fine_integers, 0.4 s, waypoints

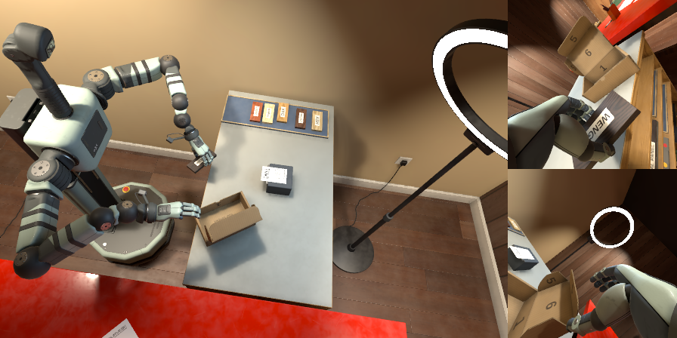R 553 -251 1161, 56 15 -81, 78 21 58, 66, tips 12 0 105, 17 79 105, 4 78 105, -10 79 102. L 510 73 979, 10 -8 -99, -81 57 -12, 50, tips 13 -7 105, 17 -69 105, 3 -70 105, -11 -70 102. Base. Camera 756 -631 2179, -1 50 -86, 99 14 7
55297,-25137,116082,16306,21248,6815,6615,1241,-26,10457,1749,7871,10494,353,7826,10515,-1041,7865,10215,50993,7328,97937,-14250,27395,-1767,4996,1291,-694,10459,1717,-6944,10527,305,-6956,10522,-1068,-6963,10240,0,0,0

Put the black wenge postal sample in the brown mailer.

55278,-25250,115952,16296,21244,6808,6594,1244,7,10456,1744,7891,10491,359,7778,10516,-1037,7841,10205,50043,2412,97986,-13248,27731,-2012,3555,1096,-2495,10259,1779,-5899,10439,330,-6323,10421,-1039,-6779,10226,1,-8,-2
